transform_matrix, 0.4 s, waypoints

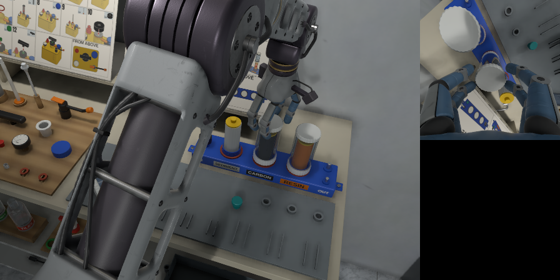R 930 -111 165, 1 0 -100, -88 47 0, 56, tips 18 -36 147, 18 36 147, -18 36 147, -18 -36 146. Camera 287 -162 748, 66 21 -72, 32 -95 2
matrix: -0.469 -0.883 0.007 0.930 -0.883 0.469 0.004 -0.111 -0.007 -0.004 -1.000 0.165; gripper: 0.056; thumb: 0.018 -0.036 0.147; index: 0.018 0.036 0.147; middle: -0.018 0.036 0.147; ring: -0.018 -0.036 0.146

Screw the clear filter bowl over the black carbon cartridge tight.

matrix: -0.467 -0.884 0.009 0.929 -0.884 0.467 0.003 -0.110 -0.007 -0.007 -1.000 0.166; gripper: 0.047; thumb: 0.019 -0.031 0.147; index: 0.018 0.031 0.147; middle: -0.018 0.031 0.147; ring: -0.018 -0.031 0.147
